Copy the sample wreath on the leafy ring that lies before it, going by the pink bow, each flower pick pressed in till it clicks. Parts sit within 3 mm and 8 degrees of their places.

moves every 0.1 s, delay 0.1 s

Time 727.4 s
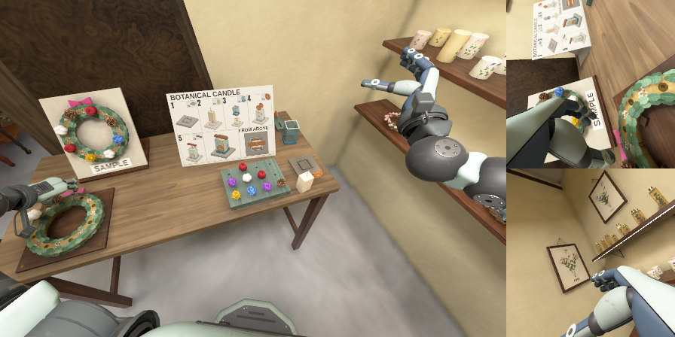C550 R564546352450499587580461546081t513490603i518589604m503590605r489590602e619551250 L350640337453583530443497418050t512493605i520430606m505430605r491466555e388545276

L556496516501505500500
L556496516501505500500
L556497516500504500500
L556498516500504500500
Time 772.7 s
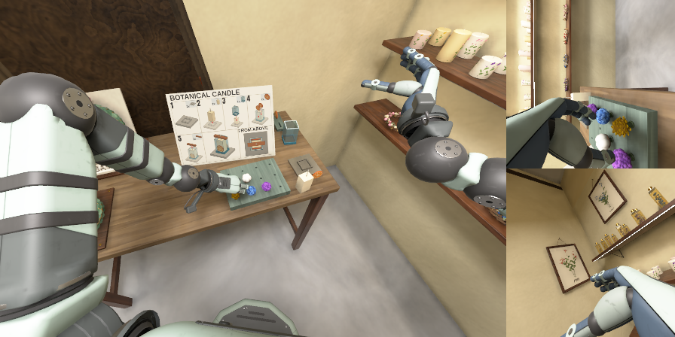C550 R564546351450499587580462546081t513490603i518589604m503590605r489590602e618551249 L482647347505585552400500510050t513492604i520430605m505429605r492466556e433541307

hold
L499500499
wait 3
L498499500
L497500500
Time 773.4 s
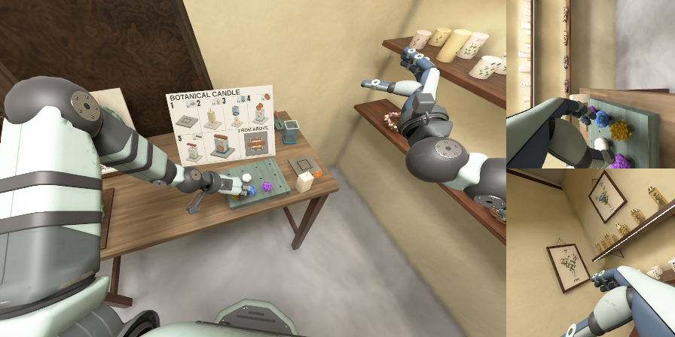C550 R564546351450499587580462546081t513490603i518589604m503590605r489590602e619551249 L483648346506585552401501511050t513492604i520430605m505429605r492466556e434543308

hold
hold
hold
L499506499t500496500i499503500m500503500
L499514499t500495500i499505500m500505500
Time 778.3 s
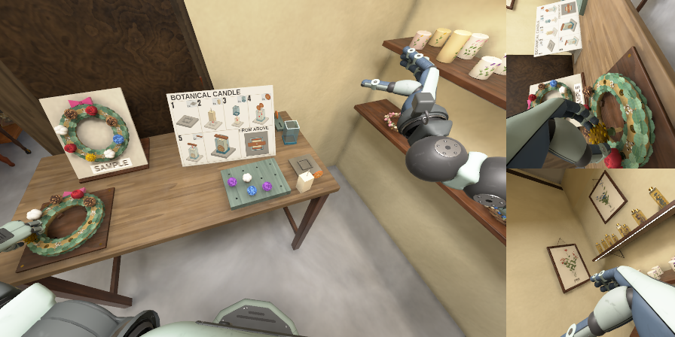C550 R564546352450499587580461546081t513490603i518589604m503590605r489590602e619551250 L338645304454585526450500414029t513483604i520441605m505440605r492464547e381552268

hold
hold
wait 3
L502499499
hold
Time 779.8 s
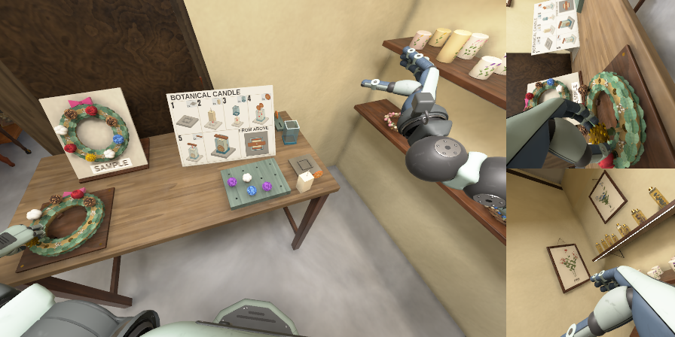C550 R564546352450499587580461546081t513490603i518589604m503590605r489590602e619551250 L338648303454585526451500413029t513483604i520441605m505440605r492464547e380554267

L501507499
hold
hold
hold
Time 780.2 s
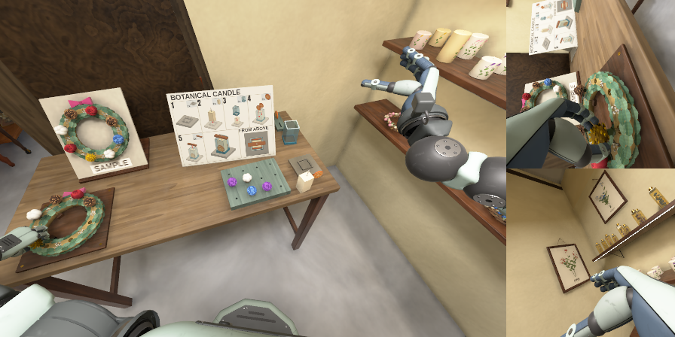C550 R564546352450499587580461546081t513490603i518589604m503590605r489590602e619551250 L338651303454585526451500413029t513483604i520441605m505440605r492464547e379556267

L501502499499500500500t501481495i499509498m500509497
L501505500498500499500t502474492i499513497m500512495
L500506500
L500505499500500500500t502474492i498513497m500513496
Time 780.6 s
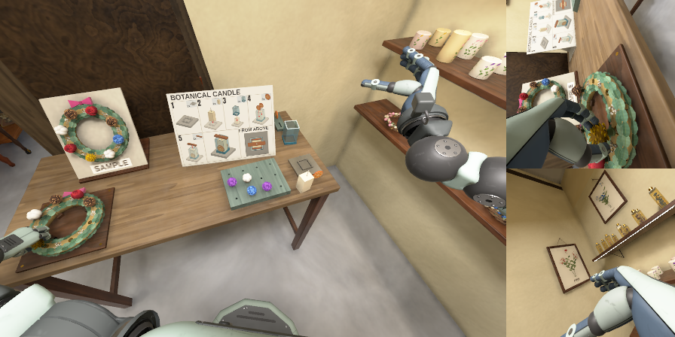C550 R564546352450499587580461546081t513490603i518589604m503590605r489590602e619551250 L338653303454586524451499413028t513482604i520442605m505441605r492464547e379556267

L499506498m500512496
L499507498
L498508498t503472491i499514496m499514495
L497510498t504469489i499516495m499515494
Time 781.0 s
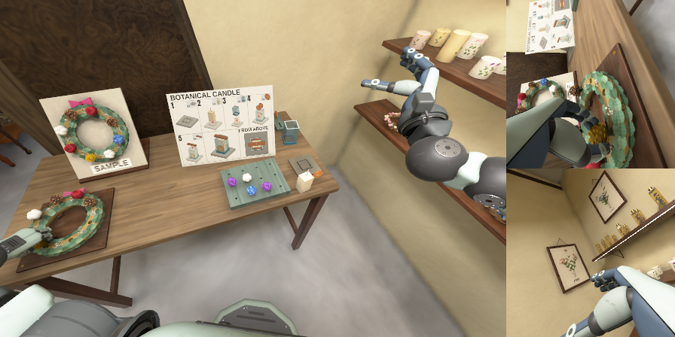C550 R564546352450499587580462546081t513490603i518589604m503590605r489590602e619551250 L337655303454585525451499413028t512482604i519442605m506441605r492464547e378558267

L497510498t505466486i498517494m499517493
Lt506464485i498518494
hold
Lm500517493
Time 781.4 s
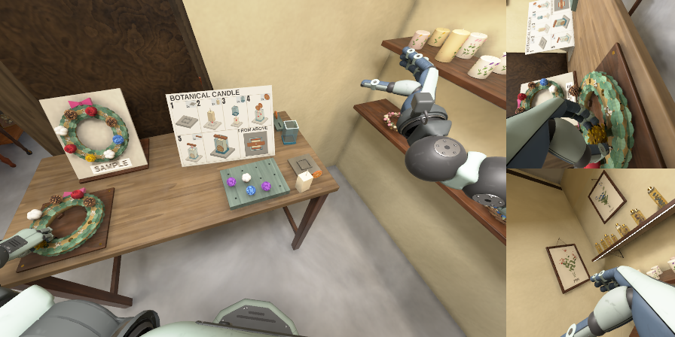C550 R564546352450499587580462546081t513490603i518589604m503590605r489590602e618551251 L337655303454585525451499413027t511482604i520443605m505441605r492464547e377560267

L497508498t505467487i498516495m500515494
L498503498t504472491i498513496m500513496
L500498499t504476493i498511497m499511497
L500496499t503478494i498510497m499510497
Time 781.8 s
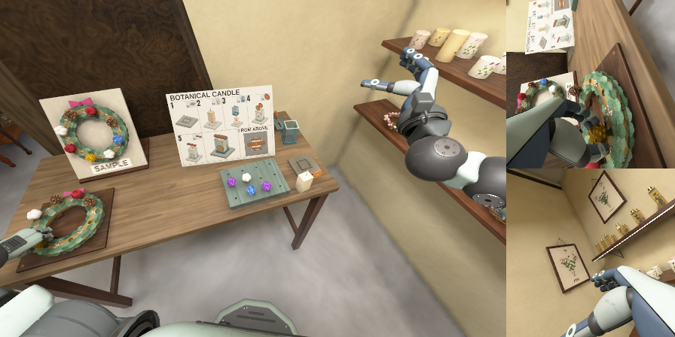C550 R564546352450499587580462546081t513490603i518589604m503590605r489590602e618551251 L337655303454585525451499413028t511482604i521443605m506441605r492464547e377559267

L500495499t502480495i498509498m499509497
Lt502483496i498508498m500508498
Lt501482496
Lt501483496
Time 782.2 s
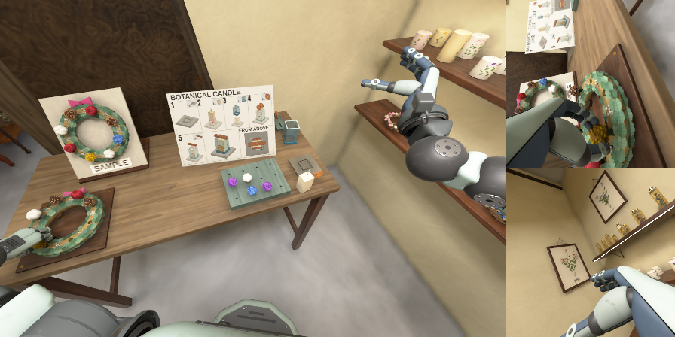C550 R565546352450499587580461546081t513490603i518589604m503590605r489590602e619551250 L338654302455586524451498413028t512482604i520442605m506440605r492464547e379558267

Lt500484496
Lt500488498i499507499m499506498
L501499499t500496499i500502499m500502499
L501501499t500501500i500500499m500499500
L500502499i500499500
Lm500499500
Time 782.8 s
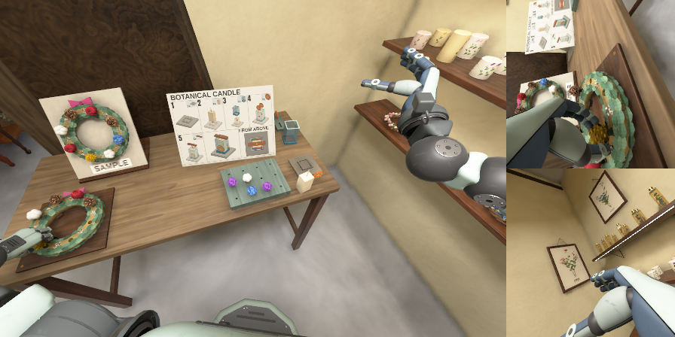C550 R565546352450499587580461546081t513490603i518589604m503590605r489590602e619551250 L338654303454585525451499413031t512484605i520441605m506439605r492464547e379558267

L501500499t500501500i500499500m500499500
L501498499t500503500i500497500m500497500
L501494499t500506500i499493500m500494500r500501502
L501489499t500508500i499491500m500491500r500502505
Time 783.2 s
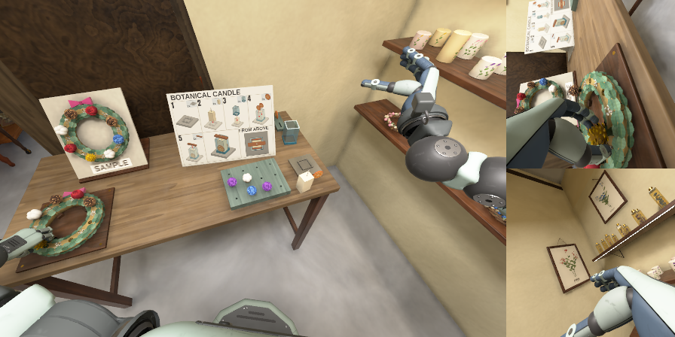C550 R565546352450499587580461546081t513490603i518589604m503590605r489590602e619551250 L338655303454585524451498413034t512485605i521439605m506437606r492464547e379558267

L503481501i500493500m500494500r500502505
L506475505500502500500t500503500i500496500r500501505
L517475515500505500500r500501504
L528479525500508500500
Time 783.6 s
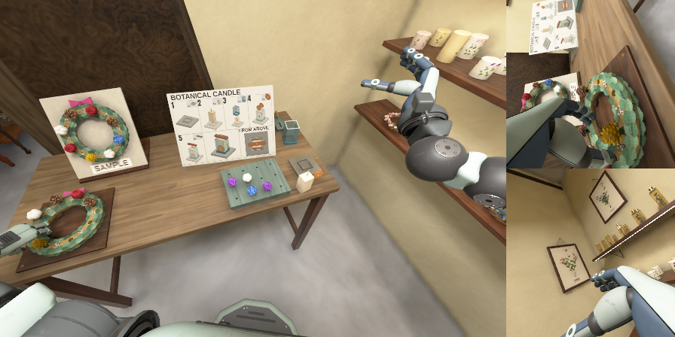C550 R565546352450499587580461546081t513490603i518589604m503590605r489590602e619551250 L339648304454585525450499413049t512492605i520430605m506430606r492466552e381553269

L537484531500510500500r500500502e517479515
L542488533500510500500
L545491531501511500500
L547493529501511500500
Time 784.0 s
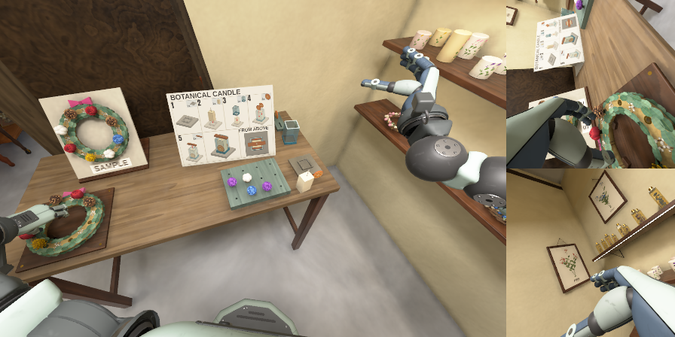C550 R564546352450499587580461546081t513490603i518589604m503590605r489590602e619551250 L351642314457585530441498420050t512492605i520430605m506430606r492466555e388544275

L548495527500511500500
L548496526500511500500
L549496524500511500500
L550496523500511499500
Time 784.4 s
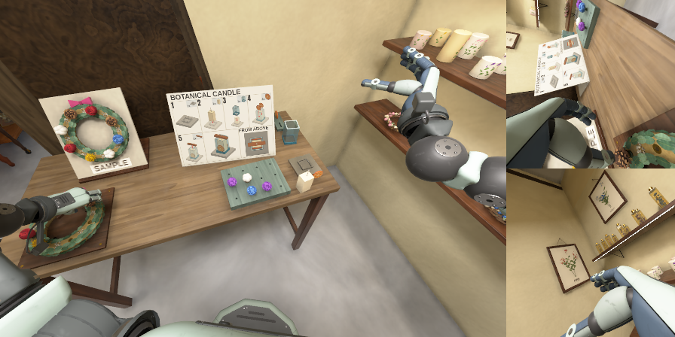C550 R564546351450499587580461546081t513490603i518589604m503590605r489590602e619551250 L373639329463585537427499431050t512492605i520430605m506430606r492466555e396539283

L551497522500511499500
L551498520501511500500
L552498519501511500500
L552498517500511500500
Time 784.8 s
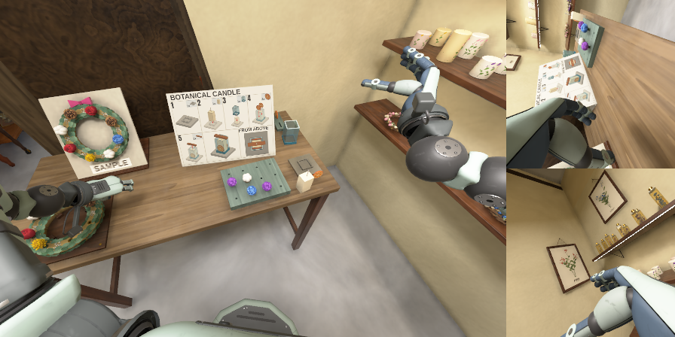C550 R564546351450499587580461546081t513490603i518589604m503590605r489590602e619551250 L394638339470585543417499444050t512492605i520430605m506430606r492466555e406536290

L552498516500511500500
L553498515500511500500
L553499513500511499500
L553499512500511499500
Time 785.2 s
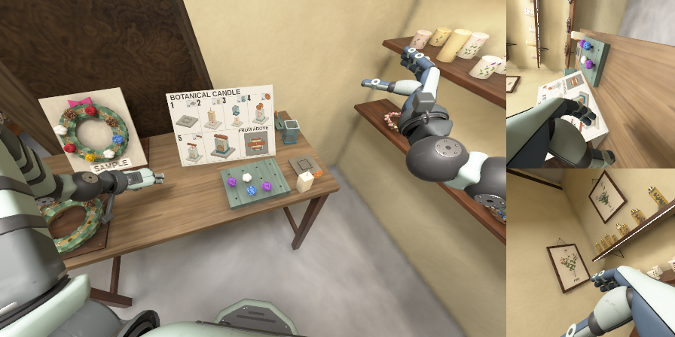C550 R564546351450499587580462546081t513490603i518589604m503590605r489590602e619551249 L414638345476585547410499456050t512492605i520430605m506430606r492466555e417534296

L554500510501511500500
L554500509501510500500
L554500507500510500500
L554501506500511500500
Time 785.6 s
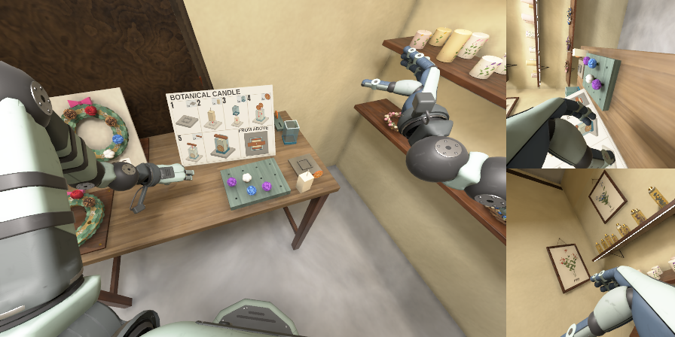C550 R564546351450499587580462546081t513490603i518589604m503590605r489590602e619551249 L440638351485585550404500472050t512492605i520430605m506430606r492466555e429534301

L555502504500511500500
L554502503501511500500
L554503501501511500500
L554504499500511499500
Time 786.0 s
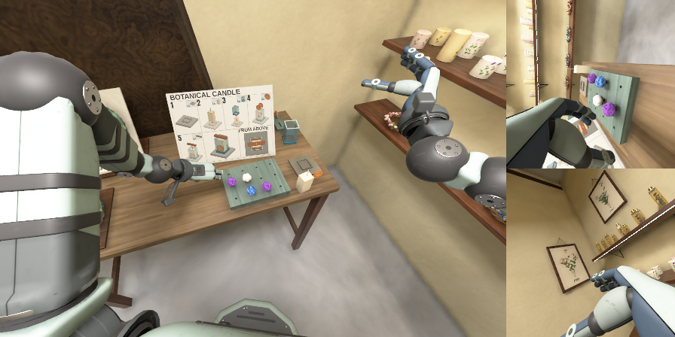C550 R564546351450499587580462546081t513490603i518589604m503590605r489590602e619551249 L463639354493585552401499488050t512492605i520430605m506430606r492466555e442534304

L554506497500510499500
L551509495500510500500
L543511494500509500500
L533512494501507500500
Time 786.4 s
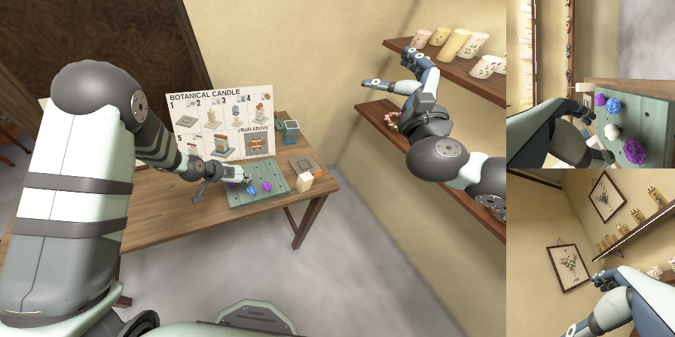C550 R564546351450499587580462546081t513490603i518589604m503590605r489590602e619551249 L486642353501585553400500503050t512492605i520430605m506430606r492466555e455537306

L520512495501504499500
L510511496500502499500
L502507498
hold
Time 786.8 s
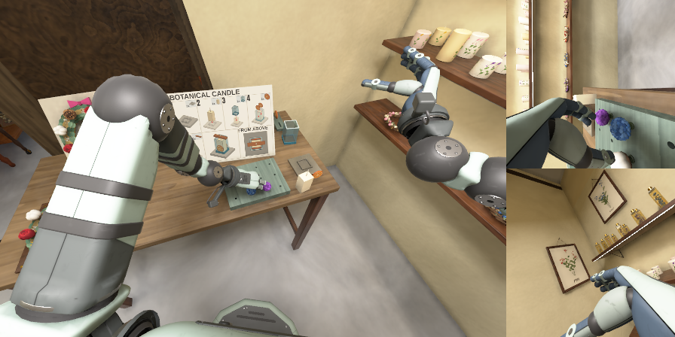C550 R564546351450499587580462546081t513490603i518589604m503590605r489590602e618551249 L496647351505585553400500510050t512492605i520430605m506430606r492466555e460542307

hold
L499499499
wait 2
L498499500
L497499500
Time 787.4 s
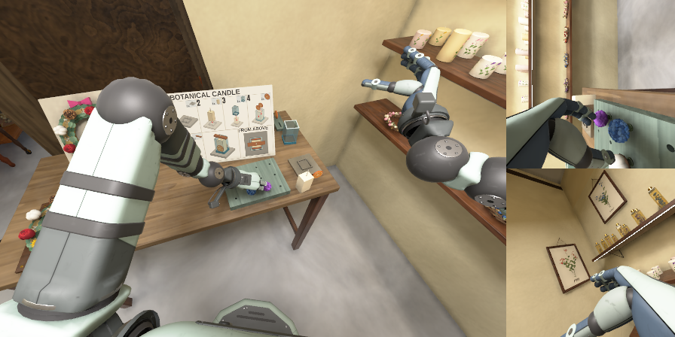C550 R564546351450499587580462546081t513490603i518589604m503590605r489590602e618551249 L497648351506585553401500510050t512492605i520430605m506430606r492466555e460543308

hold
hold
hold
L499507499t501498500i500503500m499503500
L499514499t501496500i500505500m499505500
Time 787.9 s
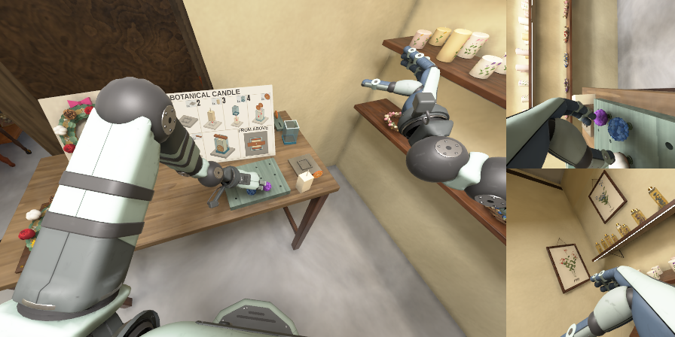C550 R564546351450499587580462546081t513490603i518589604m503590605r489590602e619551249 L496648351506585553401500510050t512492605i520430605m506430606r492466555e460543308

L499518499t500496500m500505500
L500517499t500496500i500505500m500506500
L499514499t500496500i500505500m500506500
L499509499t500496500i500505500m500506500
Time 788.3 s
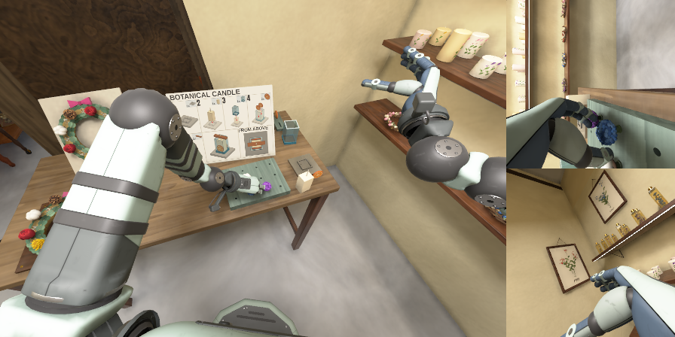C550 R564546351450499587580462546081t513490603i518589604m503590605r489590602e619551249 L496655351506585552401500510041t513488605i520435605m505435606r492466555e460549311

L499504499t500496500i500505500m500506500
Lt500495500i500505500m500506500
Lt500500499i500505500m500501500
Lt500496500i500502500m500502499
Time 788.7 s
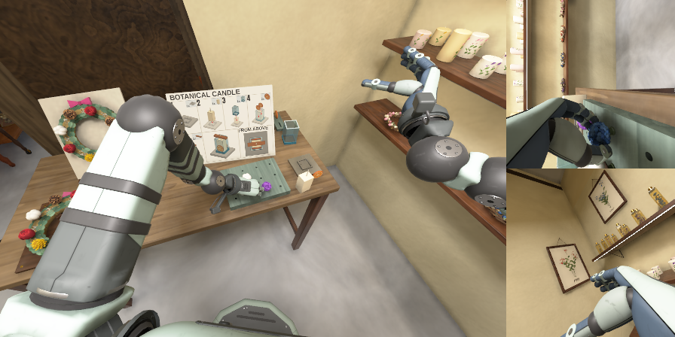C550 R564546351450499587580462546081t513490603i518589604m503590605r489590602e619551249 L496657351506585553401500510032t513485605i520441606m505441606r492466555e460551312

Lt501489498i499504499m500505498r500500498
Lt501482496i499506498m500508497
L499498499t501481496i499508498m500509497r500500497
L499492499t501481496i499510498m500510497
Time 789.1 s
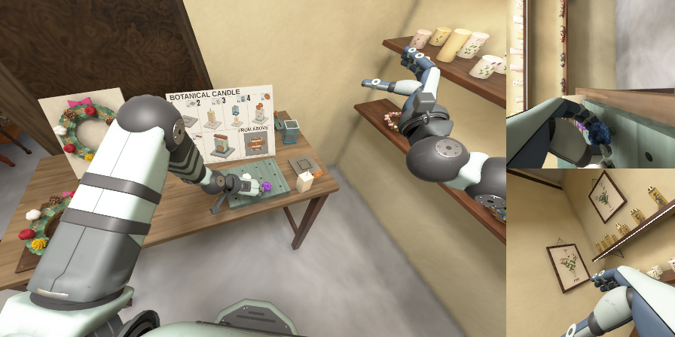C550 R564546351450499587580462546081t513490603i518589604m503590605r489590602e618551249 L496657351506585553401500510029t513484604i520442606m505442606r492466554e460551311

L498485499t501482496r500500498
L494477499500499500500r500500498
L486473499500497500500r500500498
L469478498500492500500
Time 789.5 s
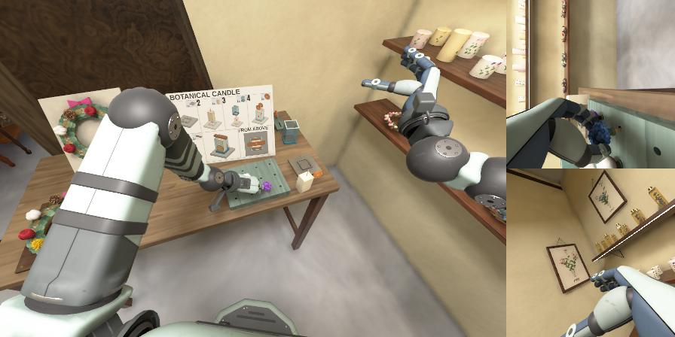C550 R564546351450499587580462546081t513490603i518589604m503590605r489590602e618551249 L496653351506585553401500510029t513483604i520442606m506442606r492466552e460546309

L453485497500488500500i499509497r500500498
L446491496500487500500
L444493496500487500500
L445495494500487500500t502482496r500499498
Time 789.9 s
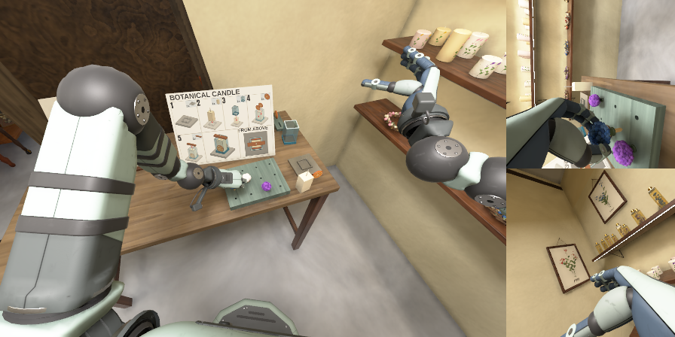C550 R564546351450499586580462546081t513490603i518589604m503590605r489590602e618551249 L479645351497585553400500495028t513483604i520442605m506443606r492466549e451538307

L445496493500487500500
L446497492500487500500
L445497491501487500500
L445497490500487500500r500499499
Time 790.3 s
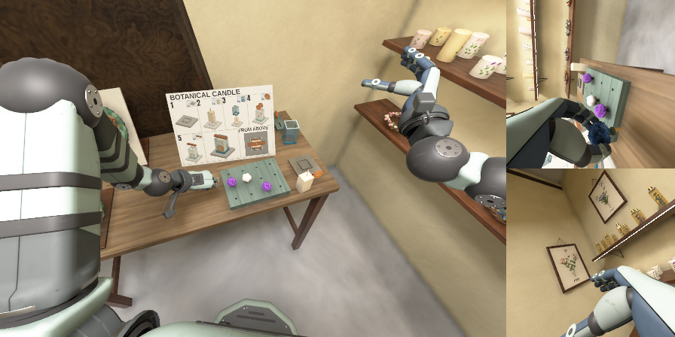C550 R564546351450499587580462546081t513490603i518589604m503590605r489590602e619551249 L456643348487585551403500476028t513483604i520442605m506443606r492465547e437536305

L445497490500487500500
L446497489500487500500
L446498488500487500500
L446498488500487500500
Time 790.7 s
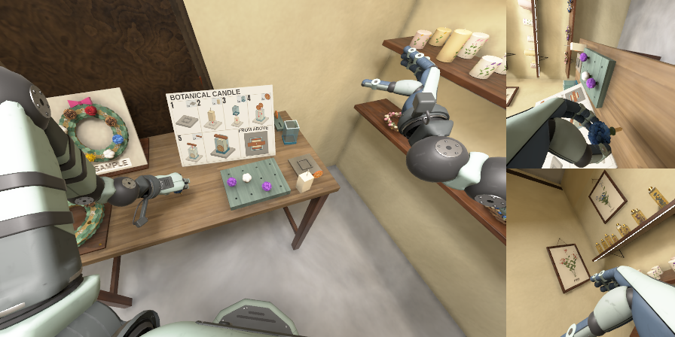C550 R564546351450499586580461546081t513490603i518589604m503590605r489590602e619551249 L432642344478585548409500458028t513484604i520442605m506443606r492464547e423535300

L446498488500487500500
L447499487500487500500
L447499486500487500500
L447499485500487500500
